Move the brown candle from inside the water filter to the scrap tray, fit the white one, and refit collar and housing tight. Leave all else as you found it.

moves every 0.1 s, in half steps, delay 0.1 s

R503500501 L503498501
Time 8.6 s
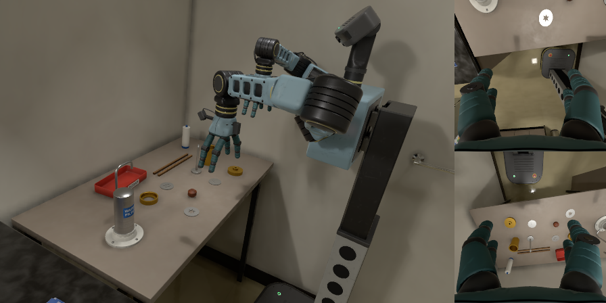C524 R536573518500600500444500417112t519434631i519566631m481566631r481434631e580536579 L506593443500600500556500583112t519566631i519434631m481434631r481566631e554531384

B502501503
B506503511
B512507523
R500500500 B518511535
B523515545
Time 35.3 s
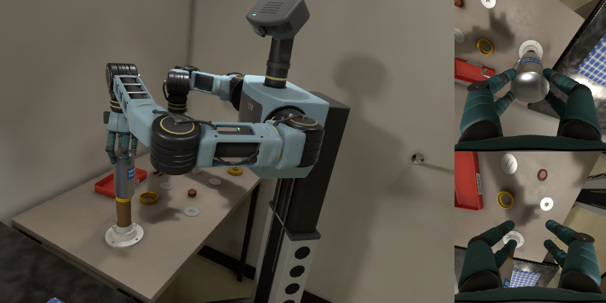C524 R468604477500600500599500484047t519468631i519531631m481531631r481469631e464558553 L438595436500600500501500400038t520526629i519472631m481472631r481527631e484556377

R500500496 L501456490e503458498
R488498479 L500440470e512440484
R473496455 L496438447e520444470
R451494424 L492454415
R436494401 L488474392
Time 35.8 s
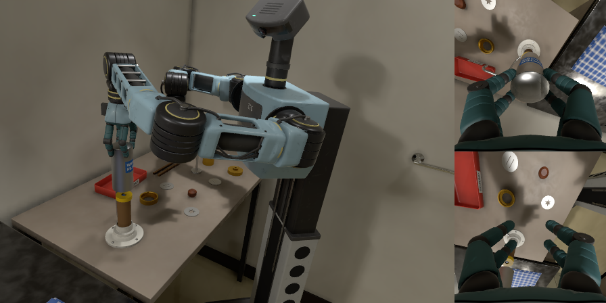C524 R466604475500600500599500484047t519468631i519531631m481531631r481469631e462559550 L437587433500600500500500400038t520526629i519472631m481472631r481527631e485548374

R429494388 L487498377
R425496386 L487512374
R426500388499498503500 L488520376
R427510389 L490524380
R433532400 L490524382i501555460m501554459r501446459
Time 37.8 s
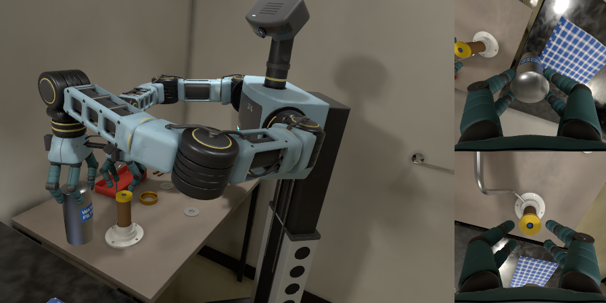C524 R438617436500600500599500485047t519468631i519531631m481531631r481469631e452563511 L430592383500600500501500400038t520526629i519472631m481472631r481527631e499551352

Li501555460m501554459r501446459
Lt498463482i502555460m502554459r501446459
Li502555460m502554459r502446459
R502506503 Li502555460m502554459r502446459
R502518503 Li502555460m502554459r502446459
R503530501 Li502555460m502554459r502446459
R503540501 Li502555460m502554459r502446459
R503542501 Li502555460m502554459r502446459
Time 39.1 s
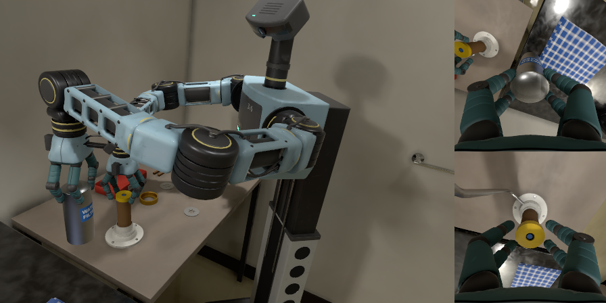C524 R438627436500600500599500485047t519468631i519531631m481531631r481469631e453568511 L430592383500600500501500400038t520526629i519472631m481472631r481527631e499551352

R504500503 Li502555460m502554459r502446459
Li502555460m502554459r502446459
Li502555460m502554459r502446459
Li502555460m502554459r502446459
Rt500511500i500489500m500489500r500511500 Li502555460m502554459r502446459
R501498502t500503499i500495499m500495499r500505499 Li502555459m502554459r502446458
Rt500503500i500497500m500497500r500503500 Li502555459m502554458r502446458
Rt500505500i500495500m500495500r500505500 Li502555459m502554458r502446458
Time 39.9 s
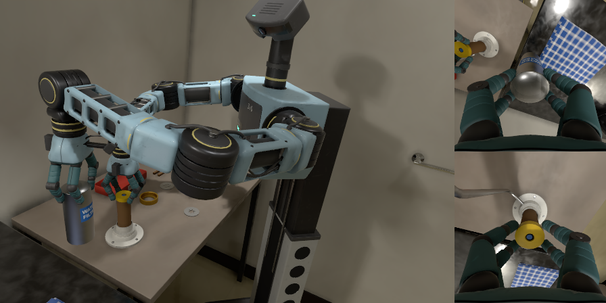C524 R438627436500600500599500485036t519474631i519526631m481526631r481474631e453568511 L430592383500600500501500400038t520526629i519472631m481472631r481527631e499551352

Rt500505499i500494499m500494499r500506499 Li502555459m502554458r502446458
Rt500503500i500497500m500497500r500503500 Li502555459m502554458r502446458
R504492503t500502499i500497499m500497499r500503499 Li502555459m502554458r502446458
R504478503t500506499i500491498m500491498r500509498 Li502555459m502554458r502446458
R504460503t500510497i500486495m500486495r500515495 Li502555459m502554458r502446458
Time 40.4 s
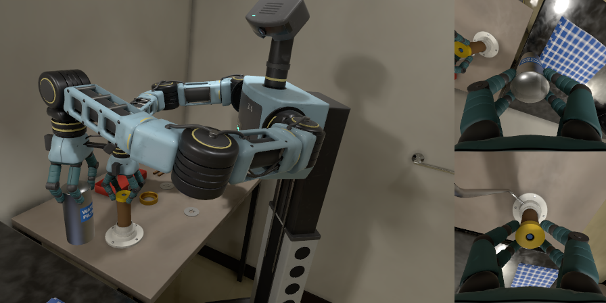C524 R438627436500600500599500485031t519477631i519523631m481523631r481476631e453568511 L430592383500600500501500400038t520526629i519472631m481472631r481527631e499551352

R509444504m500486495 Li502555459m502554458r502446458
R521440509500502500500i500486496m500486496 Li502555459m502554458r502446458
R542450513 Li502555459m502554458r502446458
R565478519e498490522 Li502555459m502554458r502446458
R587512525 Li502555459m502554458r502446458
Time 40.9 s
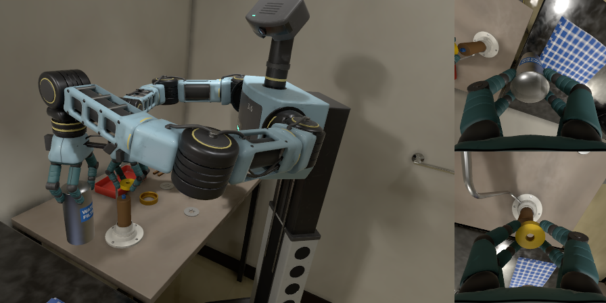C524 R442617437500600500599500484028t519478630i519522631m481522631r481478631e452564513 L430592383500600500501500400038t520526629i519472631m481472631r481527631e499551352

R598546528 Li502555459m502554458r502446458
R598574528 Li503555459m502554458r502446458
R587596525 Li503555459m502554458r502446458
R571610520 Li503555459m503554458r503446458
R554618516 Li503555459m503554458r503446458
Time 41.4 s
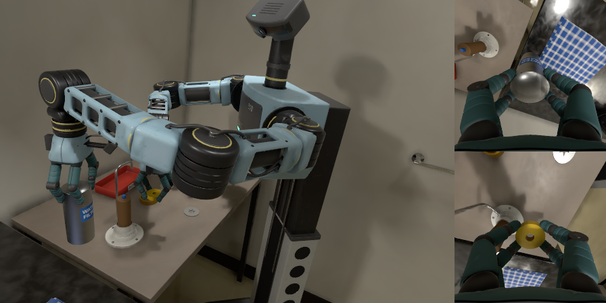C524 R461629442499600500599501484028t519478630i519522631m481522631r481478630e453569517 L430592383500600500501500400038t520526629i519472631m481472631r481527631e499551352

R541624512 Li503555459m503554458r503446458
R530622509e515550494 Li503555459m503554458r503446458
R519614505 Li503555459m503554458r503446458
R509594504 Lt497463483i503555460m503554459r503446458
R504570503 Li503555460m503554459r503446458
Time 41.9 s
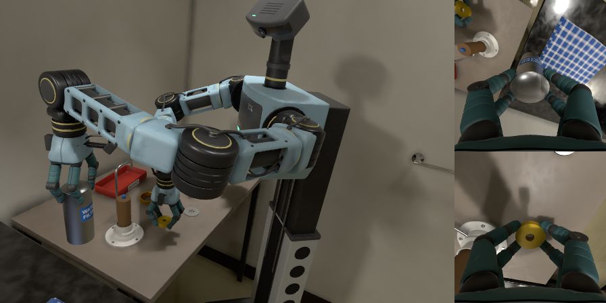C524 R468657443500600501599500484028t519478630i519522631m481522631r481478630e457582516 L430592383500600500501500400038t520526630i519472631m481472631r481527631e499551352

R502546503 Li503555460m503554459r503446458
R502524503 Lt498463482i503555459m503554458r503446458
Li503555459m503554458r503446458
Li503555459m503554458r503446458
Li503555459m503554458r503446458
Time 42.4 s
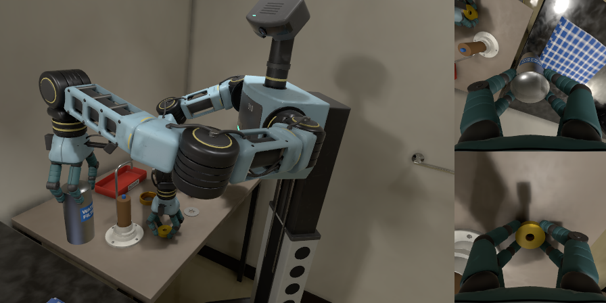C524 R468662443500600500599500485028t519478630i519522631m481522631r481478630e458585516 L430592383500600500501500400038t519527630i519472631m481472631r481527631e499551352

Li503555459m503554458r503446458
R501500502 Li503555459m503554458r503446458
Li503555459m503554458r503446458
Li503555459m503554458r503446457
Li503555459m503554458r503446457
Li503555459m503554458r503446457
Li503555459m503554458r503446457
Li503555459m503554458r503446457
Li503555459m503554458r503446457
Li503555459m503554458r503446457
Rt500504499i500493498m500493498r500507498 Li503555459m503554458r503446458
R501502502t500499500i500499500m500499500r500499500 Lt498463483i503555459m503554458r503446458
Rt500498500i500502500m500502500r500498500 Li503555459m503554458r503446458
Rt500496500i500504500m500504500r500496500 Li503555459m503554458r503446458
R503490501t500496500i500505500m500505500r500496500 Li503555459m503554458r503446457
R503464501 Li503555459m503554458r503446457
R501428502i500504500m500504500 Li503555459m503554458r503446458
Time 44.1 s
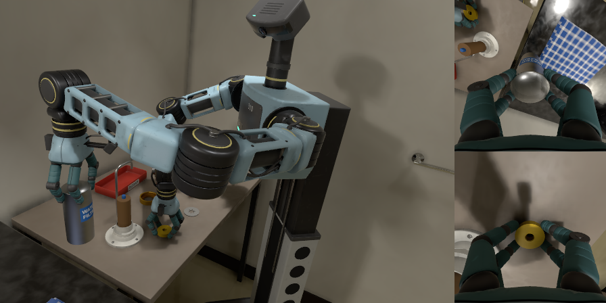C524 R468662443500600500599500485035t519474630i519525630m481525630r481474630e458585516 L430592383500600500501500400038t519527630i519472631m481472631r481527631e499551352

R497396502t500499500 Li503555459m503554458r503446458
R490376499t500499500r500499500 Li503555459m503554458r503446458
R480368497 Li503555459m503554458r503446458
R467370493t500499501 Li503555459m503554458r503446458
R452374488r500499501 Li503555459m503554458r503446458
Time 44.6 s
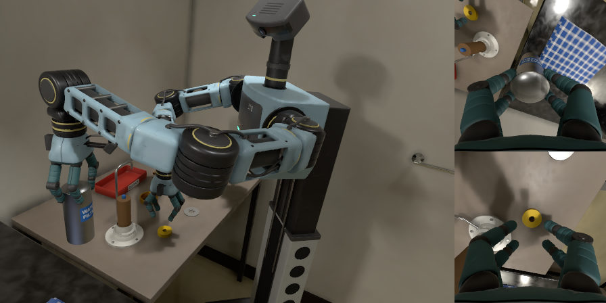C524 R466642443500600500599500484041t519472630i519528631m481528631r481472631e455576518 L430592383500600500501500400038t519527630i519472631m481472631r481527631e499551352

R433386482 Li503555459m503554458r503446458
R415400479 Li503555459m503554458r503446458
R402424476e494454476 Li503555459m503554458r503446458
R400452476 Li503555460m503554458r503446458
R412492478 Li503555460m503554458r503446458
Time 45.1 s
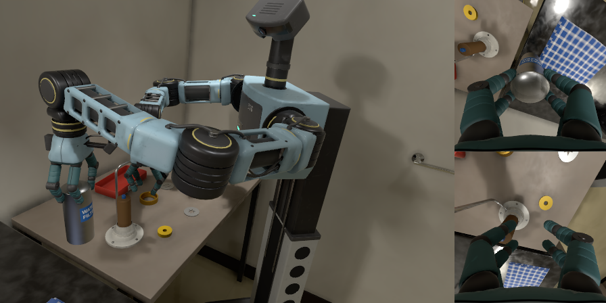C524 R449618439501600500599500484041t519471631i519529631m481529631r481471631e452564514 L430592383500600500501500400038t519527630i519472631m481472631r481527631e499551352

R437536485 Li503555459m503554458r503446457
R463568491 Li503555459m503554458r503446457
R483582498 Li503555459m503554458r503446457
R497580502 Li503555459m503554458r503446457
R502574503 Li503555459m503554458r503446457
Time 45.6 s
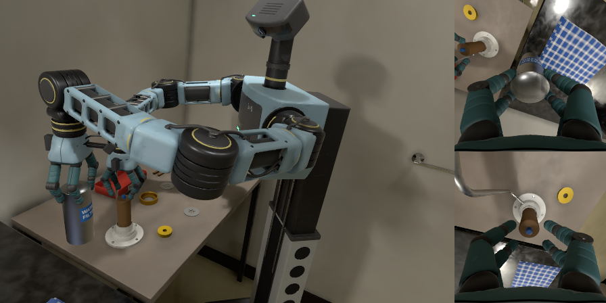C524 R438625436501600500599499484041t519471631i519529631m481529631r481471631e453567511 L430592383500600500501500400038t519527630i519472631m481472631r481527631e499551352

R504556503 Li503555459m503554458r503446457
Li503555459m503554458r503446457
Li503555459m503554458r503446457
Li503555459m503554458r503446457
R502500503 Li503555459m503554458r503446457
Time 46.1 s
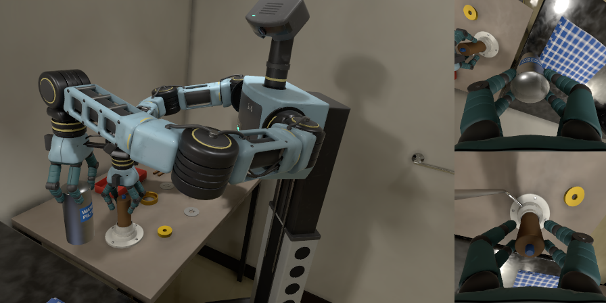C524 R438636436500600500599500484041t519471631i519529631m481529631r481471631e454572510 L430592383500600500501500400038t519527630i519472631m481472631r481527631e499551352

Li503555459m503554458r503446457
Li503555459m503554458r503446457
Li503555459m503554458r503446457
Rt500513500i500489501m500489501r500513500 Li503555459m503554458r503446457
Li503555459m503554458r503446457
R501498502500498500500t500506499i500489500m500489500 Li503555459m503554458r503446457
Rt500504500 Li503555459m503554458r503446457
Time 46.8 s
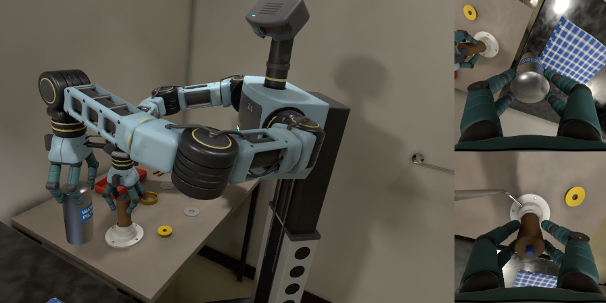C524 R438636436500600500599500484023t519481632i519520631m481520631r481480632e454572510 L430592383500600500501500400038t519527630i519472631m481472631r481527631e499551352

R503498501t500508497i500491496m500490496r500511495 Li503555459m503554458r503446457
Rt500521491i500474487m500473487r500529485 Li503555459m503554458r503446457
Rt500522489i500469484m500469483r500533482 Li503555459m503554458r503446457
Rt499518492i500474487m500473487r500528486 Li503555459m503554458r503446457
Rt499518492i500473486m500472486r500528486 L504496503i503555459m503554458r503446457
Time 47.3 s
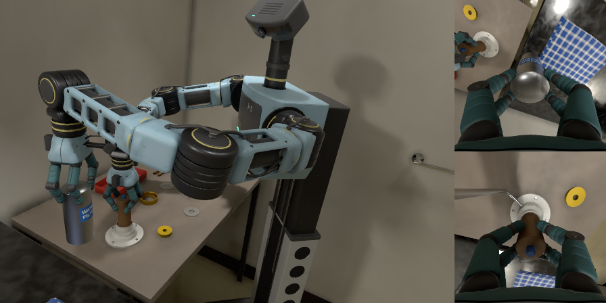C524 R437637436500600500599500485015t520485630i519516630m481517630r481484630e454572510 L430592383500600500501500400038t519527630i519472631m481472631r481527631e499551352

Rt499517493i500474487m500473487r500527486 Li503555459m503554458r503446457
R504490503 Li503555459m503554458r503446457
R504480503498502501500 Li503555459m503554457r503446457
R504468503 Li503555459m503554457r503446457
R504458503t499518491i500472485m500471484r500529484 Li503555459m503554458r503446457
R504456503t499520490i500469483m500468482r500532482 Li503555459m503554458r503446457
R504448503t499522489i500467481m500466480r500534480 Li503555459m503554458r503446457
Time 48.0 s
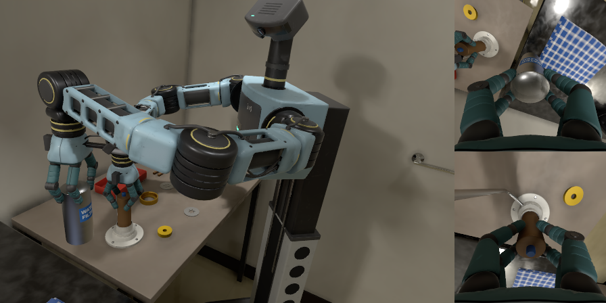C524 R437633436500600500599500485015t519485630i519516630m481517630r481484630e454571511 L430592383500600500501500400038t519527630i519472631m481472630r481527631e499551352

R503440505t499521489e495472498 Li503555459m503554458r503446457
R505426509m500467481r500533481e494464506 Li503555459m503554458r503446457
R512420530e494464526 Li503555459m503554458r503446457
R523414558e496468555 Li503555459m503554457r503446457
R532422590t499521489m500466480r500534479e500470582 Li503555459m503554457r503446457
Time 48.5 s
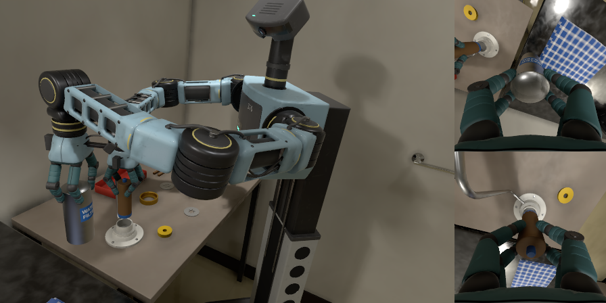C524 R439619438499600499599500485013t520487629i519516630m481517630r481484630e452564516 L430592383500600500501500400038t519527630i519472631m481472630r481527631e499551352

R539438616i500467480e508474605 Li503555459m503554457r503446457
R539458632502500499500m500466479r500535479e520486622 Li503555459m503554457r503446457
R534474639e531490627 Li503555459m503554457r503446457
R520488640e544500629 Li503555459m503554457r503446457
R505500641e555498625 Li503555459m503554457r503446457
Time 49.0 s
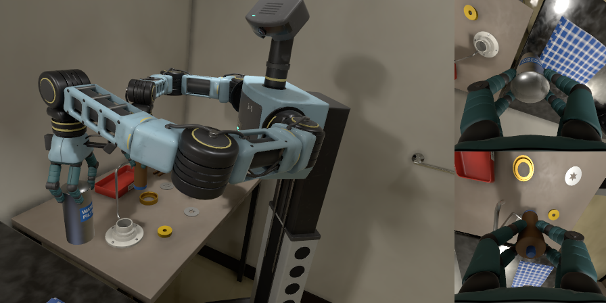C524 R445608459499600499599501485012t520487629i519516630m481517630r481484630e455560536 L430592383500600500501500400038t519527630i519472631m481472630r481527631e499551352

R483508638e562502612 Li503555459m503554457r503446457
R459514632e564500599 Li503555459m503554457r503446457
R436518620e555498575 Li503555459m503554457r503446457
R418522607 Li503555459m503554457r503446457
R402526596 Li503555459m503554457r503446457
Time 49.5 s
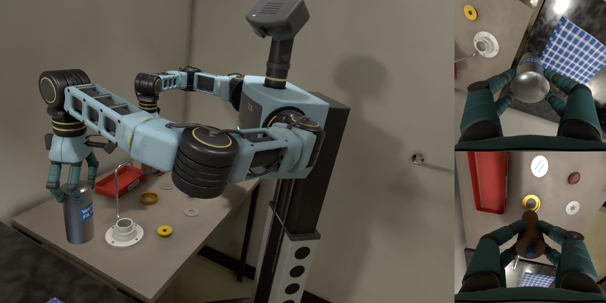C524 R441610488500600499599500485012t520487629i519516630m481517630r481484630e468560559 L430592383500600500501500400038t519527630i519472631m481472630r481527631e499551352

R394532586 Li503555459m503554457r503446457
R391542576 Li503555459m503554457r503446457
R394554565 Li503555459m503554457r503446457
R411564554 Li503555459m503554457r503446457
R440568536 Li503555459m503554457r503446457
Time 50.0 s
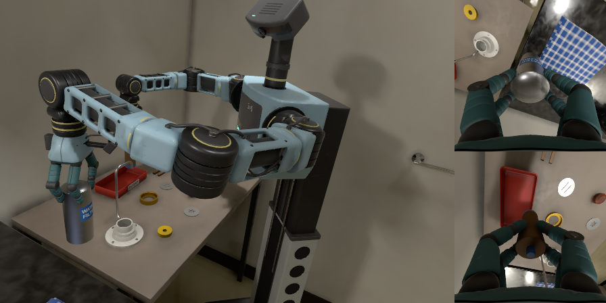C524 R419617506501600499599499485012t520487629i519516630m481517630r481484630e471562562 L430592383500600500501500400038t519527630i519472631m481472630r481527631e499551352

R468558520 Li503555459m503554457r503446457
R489536509 Li503555459m503554457r503446457
R499514503 Li503555459m503554457r503446457
Li503555459m503554457r503446457
Li503555459m503554457r503446457
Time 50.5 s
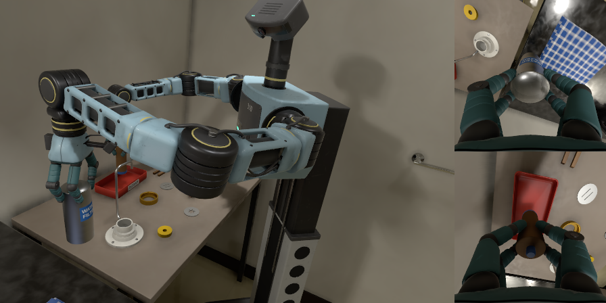C524 R411628510500600500599500485012t520487629i519516630m481517630r481484630e469565560 L430592383500600500501500400038t519527630i519472631m481472630r481527631e499551352

Li503555459m503554457r503446457
R502500499 Li503555459m503554457r503446457
R502512499 Li503555459m503554457r503446457
R503526498 Li503555459m503554457r503446457
R504538500 Li503555459m503554457r503446457
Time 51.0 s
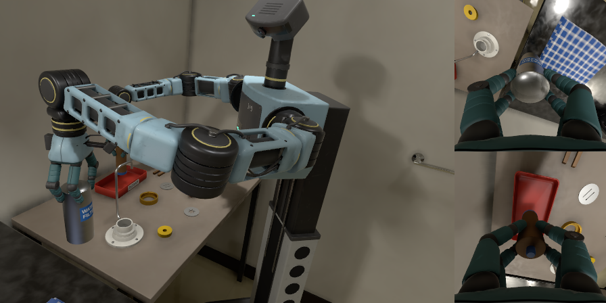C524 R410629510500600500599500485012t520487629i519516630m481517630r481484630e469565560 L430592383500600500501500400038t519527630i519472631m481472630r481527631e499551352

R504544500 Li503555459m503554457r503446457
R503546501e490512487 Li503555459m503554457r503446457
R503540501e490510487 Li503555459m503554457r503446457
R502532499e495508491 Li503555459m503554457r503446457
R504522500e496510493 Li503555459m503554457r503446457
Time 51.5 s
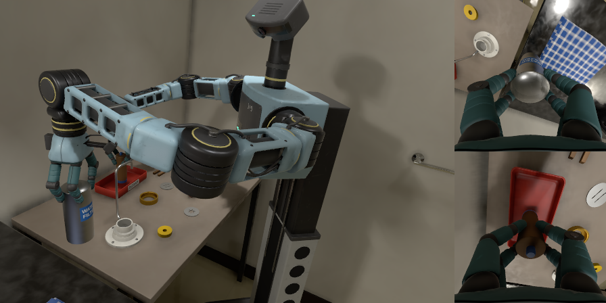C524 R410639510500600500599500485012t520487629i519516630m481517630r481484630e469568559 L430592383500600500501500400038t519527630i519472631m481472630r481527631e499551352

R504512500e497508495 Li503555459m503554457r503446457
Re497506495 Li503555459m503554457r503446457
Li503555459m503554457r503446457
Li503555459m503554457r503446457
Li503555459m503554457r503446457
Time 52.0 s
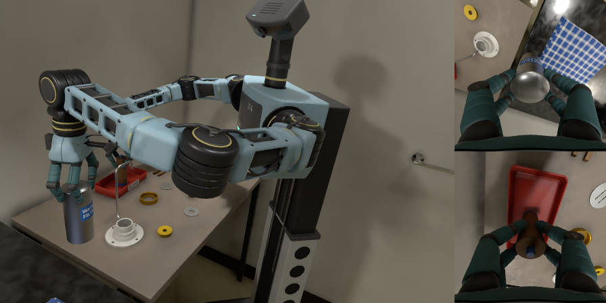C524 R411641510500600500599500485012t520487629i519516630m481517630r481484630e469569558 L430592383500600500501500400038t519527630i519472631m481472630r481527631e499551352

Li503555459m503554457r503446457
R503492501 Li503555459m503554457r503446457
Li503555459m503554457r503446457
R502492499 Li503555459m503554457r503446457
Li503555459m503554457r503446457
Li503555459m503554457r503446457
Li503555459m503554457r503446457
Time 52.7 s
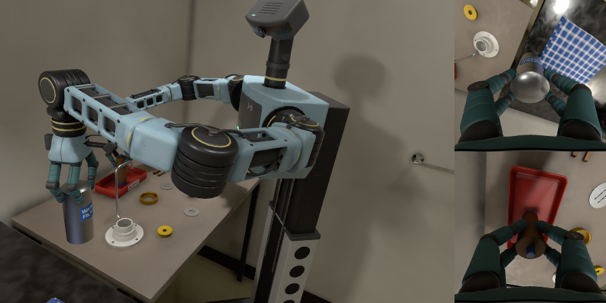C524 R410640510500600500599500485012t520487629i519516630m481517630r481484630e469569558 L430592383500600500501500400038t519527630i519472631m481472630r481527631e499551352

Li503555459m503554457r503446457
R503506501t499519491i500469482m500468482r500533481 Li503555459m503554457r503446457
R503510501t499507496i500483491m500481491r500519490 Li503555459m503554457r503446457
R504512500500498500500t498490501i500504500m500503499r500497499 Li503555459m503554457r503446457
Rt498482502i500515501m500514501r500486501 Li503555459m503554457r503446457
Rt498481502i500517502m500516501r500485501 Li503555459m503554457r503446457
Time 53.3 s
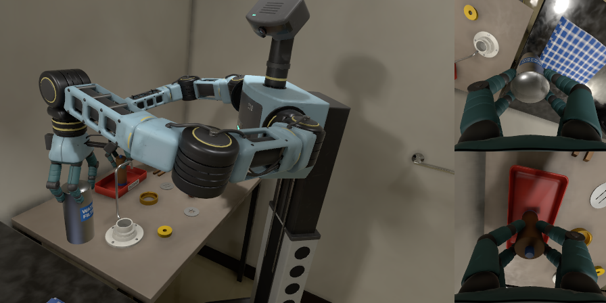C524 R411641510500600500599500485018t520483629i519517629m481518630r481481630e469569558 L430592383500600500501500400038t519527630i519472631m481472630r481527631e499551352

Rt499486501i500516501m500514501r500485500 Li503555459m503554457r503446457
R502490499500502500500t500496500i500507500m500506500r500494500 Li503555459m503554457r503446456
R503466501500506500500t500501500i500501500r500499500 Li503555459m503554457r503446456
R504438503500510500500 Li503555459m503554457r503446456
R505414504500512500500m500499500 Li503555459m503554457r503446457
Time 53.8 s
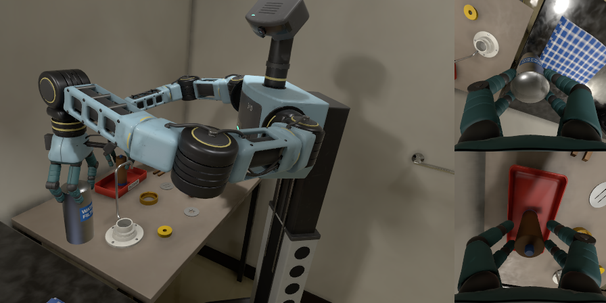C524 R411640510500600500599500484048t519468631i519532631m481532631r481468631e469569558 L430592383500600500501500400038t519527630i519472631m481472630r481527631e499551352

R510404517500514500500 Li503555459m503554457r503446457
R522410543500516500500 Li503555459m503554457r503446457
R534424573500516500500 Li503555459m503554457r503446456
R543440598500518500500 Li503555459m503554457r503446456
R549454613502518499500 Li503555459m503554457r503446457
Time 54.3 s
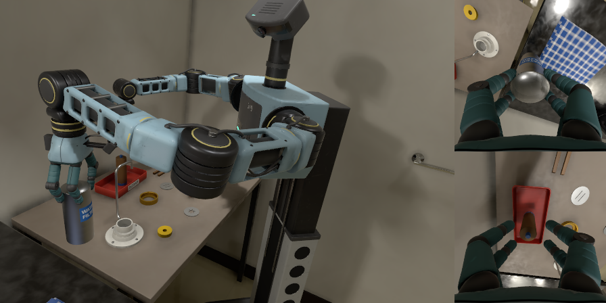C524 R414622518499600500596501473047t519469631i519531631m481531631r481469631e474563565 L430592383500600500501500400038t519527630i519472631m481472630r481527631e499551352

R554466621501518497500 Li503555459m503554457r503446457
R554476623501518497500 Li503555459m503554457r503446456
R554482623499518498500 Li503555459m503554457r503446456
R554484623502518499500 Li503555459m503554457r503446456
R554486623502518499500 Li503555459m503554457r503446456
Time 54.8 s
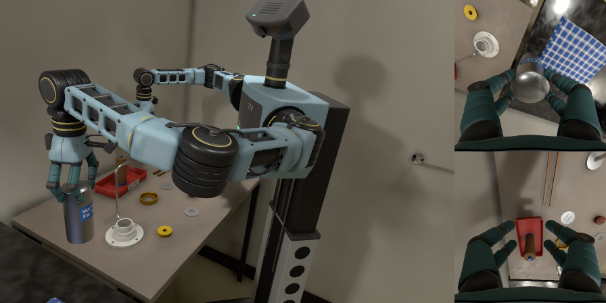C524 R426615546499600499591500459047t519469631i519531631m481531631r481469631e496557579 L430592383500600500501500400038t519527630i519472631m481472630r481527631e499551352

R555488625502518499500 Li503555459m503554457r503446456
R557490624502520499500 Li503555459m503554457r503446456
R554492623500520500500e575488516 Li503555459m503554457r503446456
R554494623500520500500e572494510 Li503555459m503554457r503446456
R554496621500518500500 Li503555459m503554457r503446456
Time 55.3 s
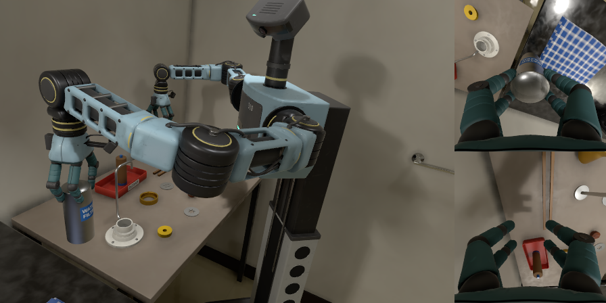C524 R436613570499600499585500448047t519469631i519531631m481531631r481469631e511554583 L430592383500600500501500400038t519527630i519472631m481472630r481527631e499551352

R556498622502518499500 Li503555459m503554457r503446456
R556498622502518499500 Li503555459m503554457r503446456
R556502622502518499500 Li503555459m503554457r503446456
R554506621502518499500 Li503555459m503554457r503446456
R554512621502518499500 Li503555459m503554457r503446456
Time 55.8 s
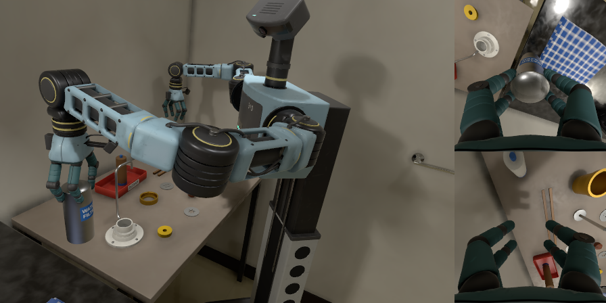C524 R448614596500600499578499437047t519469631i519531631m481531631r481469631e523552583 L430592383500600500501500400038t519527630i519472631m481472630r481527631e499551352

R553520620503518501500 Li503555459m503554457r503446456
R551532613503518501500 Li503555459m503554457r503446456
R545544598503518501500 Li503555459m503554457r503446456
R533552568502514499500 Li503555459m503554457r503446456
R519550538502510499500 Li503555459m503554457r503446456
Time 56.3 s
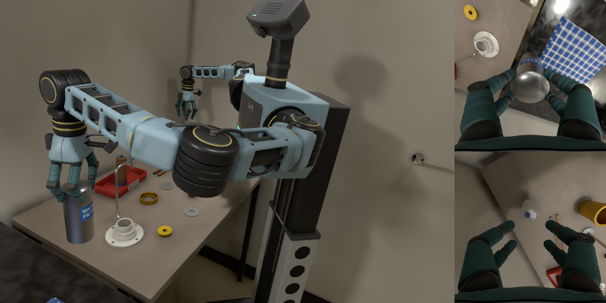C524 R459620620500600499568499427047t519469631i519531631m481531631r481469631e525552583 L430592384500600500501500400038t519527630i519472631m481472630r481527631e499551352

R508534514 Li503555459m503554457r503446456
Li503555459m503554457r503446456
Li503555459m503554457r503446456
Li503555459m503554457r503446456
Li503555459m503554457r503446456
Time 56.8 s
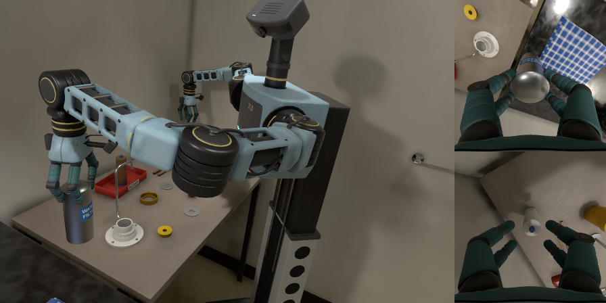C524 R460626623500600499566499425047t519469631i519531631m481531631r481469631e523553583 L430592383500600500501500400038t519527630i519472631m481472630r481527631e499551352

R502498499 Li503555459m503554457r503446456
Li503555459m503554457r503446456
R501498497 Li503555459m503554457r503446456
R502498495 Li503555459m503554457r503446456
R502498495 Li503555459m503554457r503446456
Li503555459m503554457r503446456
Li503555459m503554457r503446456
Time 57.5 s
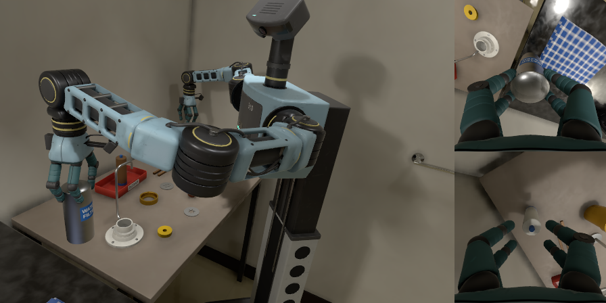C524 R460626623500600500566500425047t519469631i519531631m481531631r481469631e523553583 L430592383500600500501500400038t519527630i519472631m481472630r481527631e499551352

Li503555459m503554457r503446456
Li503555459m503554457r503446456
Li503555459m503554457r503446456
R503514496 Li503555459m503554457r503446456
R503534494e494512501 Li503555459m503554457r503446456
R502554492 Li503555459m503554457r503446456
R501564493 Li503555459m503554457r503446456
R502564495 Li503555459m503554457r503446456
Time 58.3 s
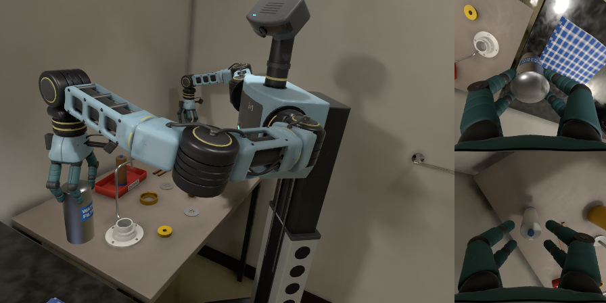C524 R460634622500600500566500425047t519469631i519531631m481531631r481469631e522555584 L430592383500600500501500400038t519527630i519472631m481472630r481527631e499551352

R503558496 Li503555459m503554457r503446456
R503540498 Li503555459m503554457r503446456
R503520498 Li503555459m503554457r503446456
R503506498 Li503555459m503554457r503446456
Li503555459m503554457r503446456
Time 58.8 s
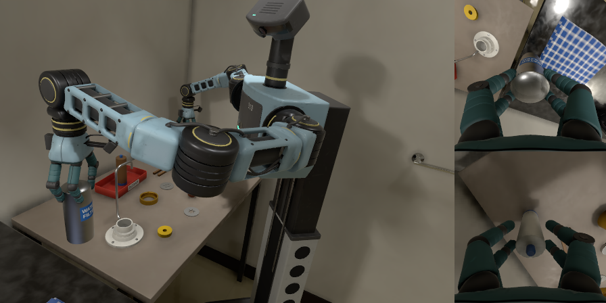C524 R460642622500600500566499425047t519469631i519531631m481531631r481469631e519556584 L430592383500600500501500400038t519527630i519472631m481472630r481527631e499551352

Li503555459m503554456r503446456
Li503555459m503554456r503446456
Rt500509500i500491500m500491500r500509500 Li503555459m503554457r503446456
Rt500512500i500488500m500488500r500512500 Li503555459m503554457r503446456
Rt500512500i500488500m500488500r500512500 Li503555459m503554457r503446456
Rt500502499i500496499m500496499r500504499 Li503555459m503554457r503446456
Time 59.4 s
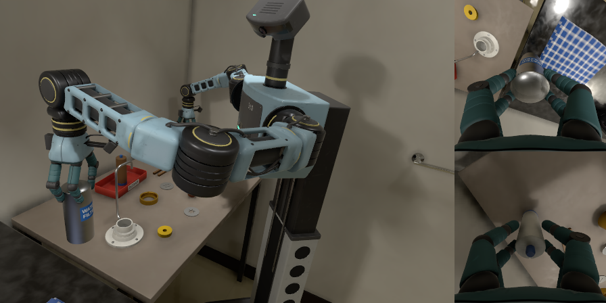C524 R460642622500600500566500425030t519478631i519523631m481523631r481477631e519556584 L430592383500600500501500400038t519527630i519472631m481472630r481527631e499551352

Rt500514495i500478492m500478492r500522492 Li503555459m503554457r503446456
Rt500526487i500462478m500462478r500538478 Li503555459m503554457r503446456
Rt500529485i500459474m500460474r500541474 Li503555459m503554457r503446456
Ri500461473r500539473 Li503555459m503554457r503446456
Ri500461473m500461473r500540472 Li503555459m503554457r503446456
